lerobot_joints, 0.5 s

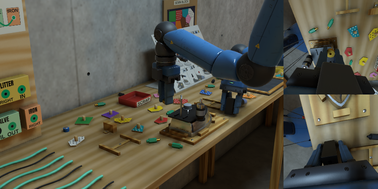R joints -13 9 78 14 -86 91, 469 -72 23, -4 23 -97, 98 18 0, 46. L joints 5 11 97 0 -108 77, 495 252 137, -1 0 -100, 99 -13 -1, 22. Torso joints 845. Base. Camera -305 1007 536, 73 -60 -33, -64 -77 -2
{"right_j1.pos": -13.0, "right_j2.pos": 8.9, "right_j3.pos": 77.6, "right_j4.pos": 13.6, "right_j5.pos": -85.8, "right_j6.pos": 91.4, "right_grip.pos": 49, "left_j1.pos": 5.0, "left_j2.pos": 10.8, "left_j3.pos": 96.8, "left_j4.pos": 0.0, "left_j5.pos": -108.0, "left_j6.pos": 77.4, "left_grip.pos": 24, "t1.pos": 845.0, "forward.pos": 0.0, "left.pos": 0.0, "turn_left.pos": 0.0}

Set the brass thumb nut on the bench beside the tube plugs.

{"right_j1.pos": -13.0, "right_j2.pos": 8.9, "right_j3.pos": 77.7, "right_j4.pos": 13.6, "right_j5.pos": -85.8, "right_j6.pos": 91.4, "right_grip.pos": 49, "left_j1.pos": 13.7, "left_j2.pos": 6.7, "left_j3.pos": 96.0, "left_j4.pos": -0.1, "left_j5.pos": -103.1, "left_j6.pos": 10.3, "left_grip.pos": 18, "t1.pos": 845.0, "forward.pos": 0.0, "left.pos": -0.1, "turn_left.pos": 0.0}
